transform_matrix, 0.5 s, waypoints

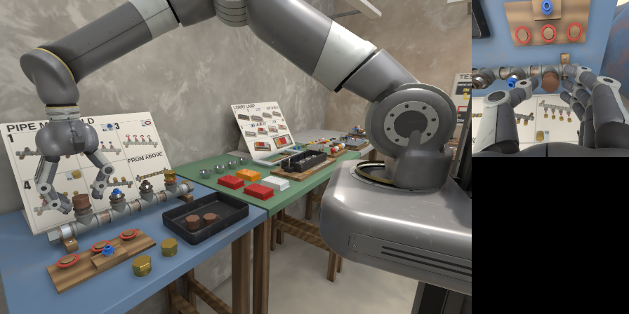R 684 219 962, 0 0 -100, 36 93 0, 45, tips 0 -35 175, 30 33 178, 0 33 178, -30 33 178. Base. Camera 119 510 1199, 45 -85 -27, -88 -47 -1
matrix: -0.935 0.356 -0.001 0.684 0.356 0.935 -0.001 0.219 0.000 -0.002 -1.000 0.962; gripper: 0.045; thumb: 0.000 -0.035 0.175; index: 0.030 0.033 0.178; middle: 0.000 0.033 0.178; ring: -0.030 0.033 0.178
base: 0.000 0.000 0.000

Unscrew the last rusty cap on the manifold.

matrix: -0.171 0.985 -0.003 0.684 0.985 0.171 -0.001 0.219 -0.001 -0.004 -1.000 0.961; thumb: 0.000 -0.036 0.176; index: 0.030 0.032 0.178; middle: 0.000 0.033 0.179; ring: -0.030 0.032 0.178
